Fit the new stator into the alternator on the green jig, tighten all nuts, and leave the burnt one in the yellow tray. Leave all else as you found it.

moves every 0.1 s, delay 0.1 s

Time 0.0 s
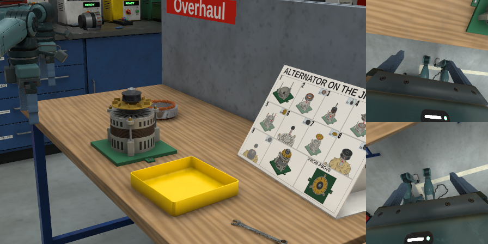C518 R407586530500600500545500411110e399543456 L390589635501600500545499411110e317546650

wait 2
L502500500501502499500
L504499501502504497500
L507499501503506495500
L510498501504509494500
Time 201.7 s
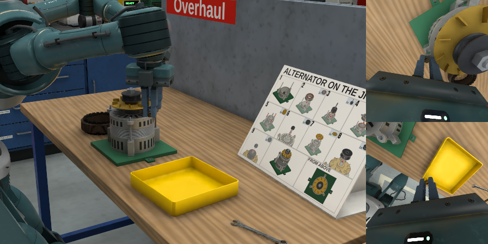C518 R478591548500600500598500481009e482527473 L478603611500600500400500498014e422525655

hold
hold
L500500500500500500486
hold
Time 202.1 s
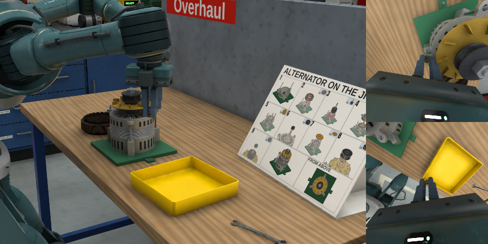C518 R478591548500600500598500481009e482527473 L478603611500600500400500494014e422525655

hold
hold
L500500500500506500500
L500500500500525501500
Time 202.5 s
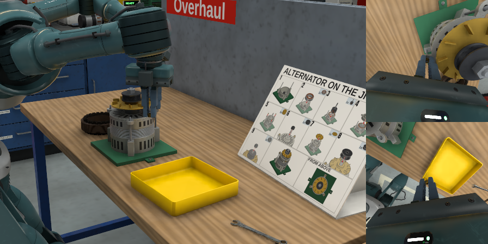C518 R478591548500600500598500481009e482527473 L478603611500600500400500497009e422525655

L500500500500544501500
L500500500500553500500
L500500500500555500500
L500500500500555500500
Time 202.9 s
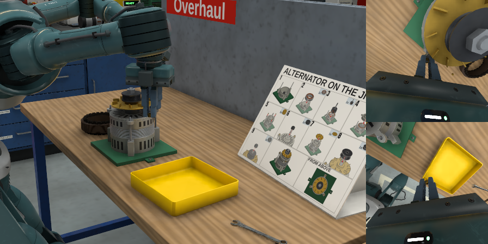C518 R478591548500600500598500481009e482527473 L478603611500600500422500563009e422528656

L500500500500555500500
L500500500500555501500
L500500499500555501500e500502500
L500500499500555501500
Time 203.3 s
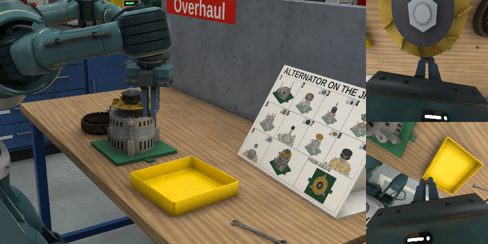C518 R478591548500600500598500481009e482527473 L478603611500600500491500600009e421531657

L500500499499555500500
L500500499499555500500
L500500499500555500500
L500500499500555500500
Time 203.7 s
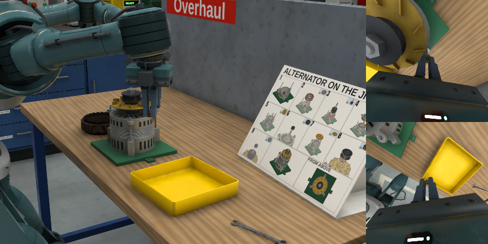C518 R478591548500600500598500481009e482527473 L478603611500600500566500575009e421533658

L500500499500555501500
L500500499500555501500
L500500499500556500500e500500500
L500500499500556501500
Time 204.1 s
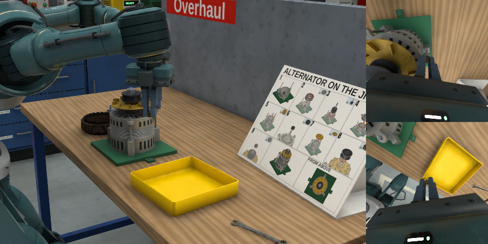C518 R478591548500600500598500481009e482527473 L478603611500600500600500505009e421535658

L500500499500556501500
L500500499500555500500
L499500499500555500500
L499500499500555501500
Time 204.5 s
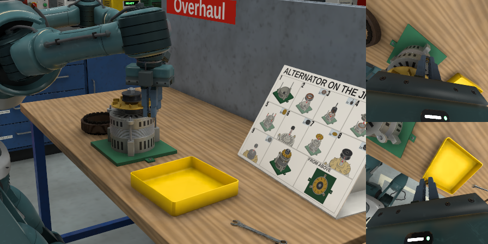C518 R478591548500600500598500481009e482527473 L479603611501600500573500431009e421536658

L499500499500555501500
L499500499500555501500
L499500499500556501500
L499500499500555501500e501500499
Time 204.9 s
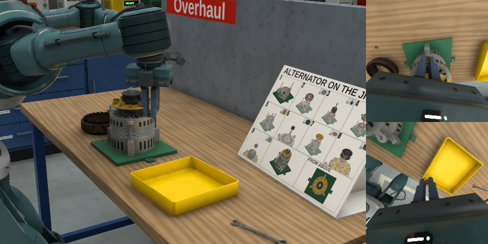C518 R478591548500600500598500481009e482527473 L479603611500600500500500400009e421538659

L499500499500550501500
L499500499500531501500
hold
hold
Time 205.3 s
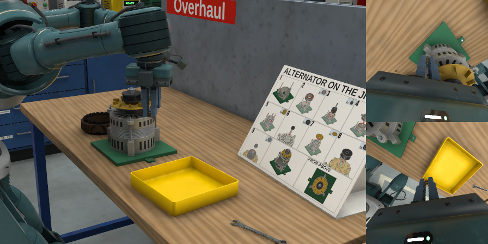C518 R478591548500600500598500481009e482527473 L479603611500600500454500411009e421538659

L499500499500500500510
L499500499500500500505
hold
L500500500500485501500
